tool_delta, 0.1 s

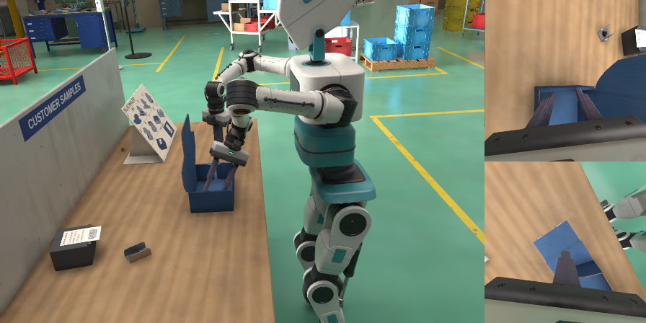R -140 719 1637, -1 100 0, 75 1 -66, 0. L -143 737 1320, -43 88 -22, -87 -46 -15, 54. Base. Camera 820, -3 43 90, 100 6 0

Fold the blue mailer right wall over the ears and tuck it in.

R516479513501501527500 L502492510505500500498 B500500500
